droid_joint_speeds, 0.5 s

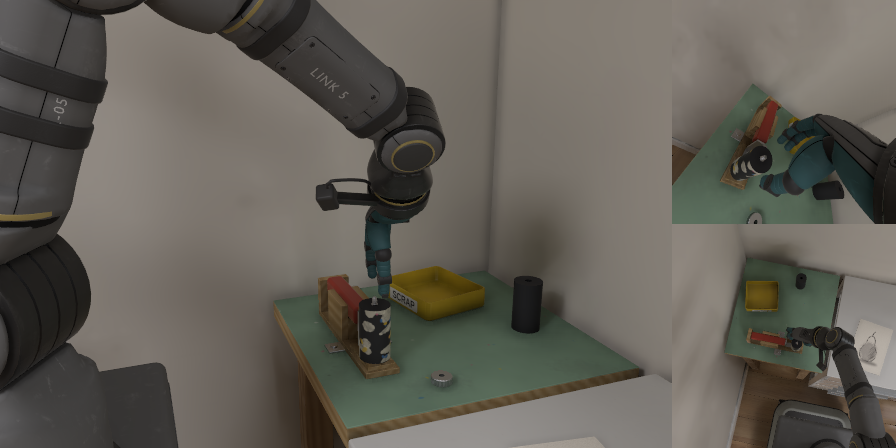R joints 31 16 45 114 34 41 -85, 428 170 119, 0 0 -100, 28 96 0, 46, tips 13 10 104, 20 68 105, 5 69 105. Torso joints 570. Base. Camera 166 -474 388, 30 91 -28, 95 -31 -2

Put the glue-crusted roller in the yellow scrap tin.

[-0.04, 0.13, -0.01, 0.13, 0.05, -0.31, -0.03, 0.43, 0.000, 0.000, 0.000, 0.000, 0.000, 0.000, 0.000, 0.000, 0.000, 0.000, 0.000, 0.000, 0.000]
